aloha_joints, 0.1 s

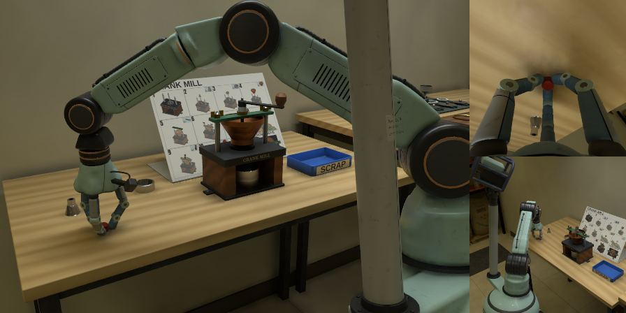R joints -48 45 68 -13 59 -37, 410 464 16, 4 -1 -100, -2 100 -1, 17, tips 0 -17 147, 14 8 147, -14 8 147. Torso joints 150. Base. Camera -423 622 431, 82 -48 -31, -51 -86 -1
[-0.841, 0.793, 1.179, -0.222, 1.025, -0.642, 0.12, 0.000, -0.017, 0.147, 0.014, 0.008, 0.147, -0.014, 0.008, 0.147, 0.150, 0.000, 0.000, 0.000]

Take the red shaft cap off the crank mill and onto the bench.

[-0.842, 0.788, 1.178, -0.221, 1.030, -0.643, 0.17, 0.000, -0.021, 0.147, 0.018, 0.010, 0.147, -0.018, 0.010, 0.147, 0.150, 0.000, 0.000, 0.000]
